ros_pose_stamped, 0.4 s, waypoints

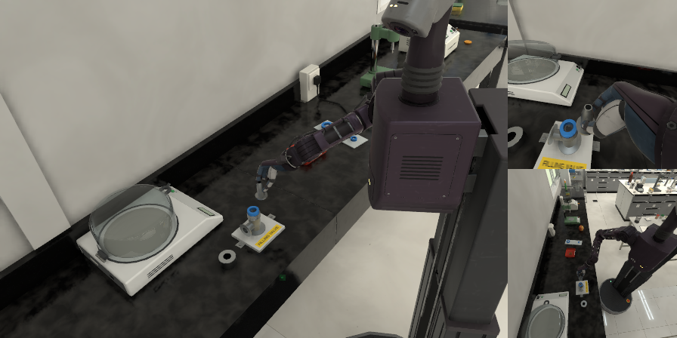R 419 -252 162, 37 39 -84, 72 -69 0, 8, tips 12 26 104, 13 54 105, 6 38 53, -9 35 47, -18 35 43. Base. Camera 181 689 970, 21 -77 -60, -98 -18 -10
pose: {position: {x: 0.4187, y: -0.2517, z: 0.1622}, orientation: {x: -0.882, y: -0.377, z: -0.260, w: 0.111}}
gripper: {position: 0.0076}
thumb: {thumb_x: 0.0125, thumb_y: 0.0258, thumb_z: 0.1040}
index: {index_x: 0.0129, index_y: 0.0541, index_z: 0.1051}
middle: {middle_x: 0.0056, middle_y: 0.0379, middle_z: 0.0529}
ring: {ring_x: -0.0088, ring_y: 0.0353, ring_z: 0.0471}
little: {little_x: -0.0184, little_y: 0.0354, little_z: 0.0428}
base: {forward: 0.0000, left: 0.0000, turn_left: 0.000}

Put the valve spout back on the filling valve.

pose: {position: {x: 0.4448, y: -0.2207, z: 0.1444}, orientation: {x: -0.860, y: -0.425, z: -0.254, w: 0.125}}
gripper: {position: 0.0000}
thumb: {thumb_x: 0.0145, thumb_y: 0.0430, thumb_z: 0.0981}
index: {index_x: 0.0156, index_y: 0.0372, index_z: 0.0991}
middle: {middle_x: 0.0056, middle_y: 0.0379, middle_z: 0.0528}
ring: {ring_x: -0.0090, ring_y: 0.0355, ring_z: 0.0470}
little: {little_x: -0.0180, little_y: 0.0354, little_z: 0.0427}
base: {forward: -0.0001, left: 0.0000, turn_left: 0.000}
